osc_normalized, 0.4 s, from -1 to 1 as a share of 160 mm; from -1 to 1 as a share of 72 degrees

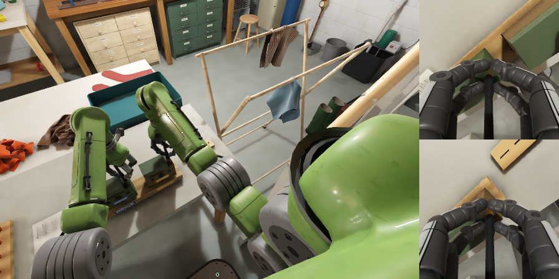R 550 -143 1009, 0 0 -100, -66 -75 0, 0, tips 19 -9 145, 18 5 144, -18 13 146, -18 -12 146. L 549 28 1008, 0 0 -100, -66 -75 0, 0, tips 18 8 144, 18 -7 144, -18 -13 147, -18 13 146. Base. Camera 98 -41 1623, 52 -34 -78, -54 -84 0

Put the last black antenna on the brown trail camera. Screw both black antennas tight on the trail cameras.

[-0.084, -0.034, 0.000, -0.004, 0.001, -0.635, 1.00, 0.000, 0.000, 0.000, 0.000, 0.000, 0.000, 0.000, 0.000, 0.000, 0.000, 0.000, 0.000, -0.082, -0.037, -0.006, 0.002, -0.005, -0.634, 1.00, 0.000, 0.000, 0.000, 0.000, 0.000, 0.000, 0.000, 0.000, 0.000, 0.000, 0.000, 0.000, 0.000, 0.000, 0.000]
